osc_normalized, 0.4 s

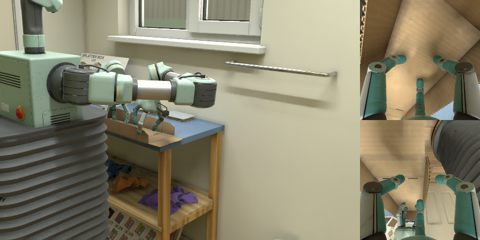R 413 -90 61, -1 34 -94, -86 47 18, 73, tips 0 -44 146, 38 22 146, -38 22 146. L 479 162 18, -1 -1 -100, 51 86 -1, 65, tips 0 40 147, 36 -20 147, -35 -20 147. Base. Camera -593 -1152 483, 73 63 -26, 66 -75 2

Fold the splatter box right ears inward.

[0.359, 0.052, -0.005, 0.000, 0.000, 0.000, -0.03, 0.000, 0.000, 0.000, 0.000, 0.000, 0.000, 0.000, 0.000, 0.000, 0.000, 0.000, 0.000, 0.000, 0.000, 0.000, 0.06, 0.000, 0.006, 0.000, -0.010, -0.007, 0.001, -0.006, 0.000, 0.000, 0.000, 0.000, 0.000]
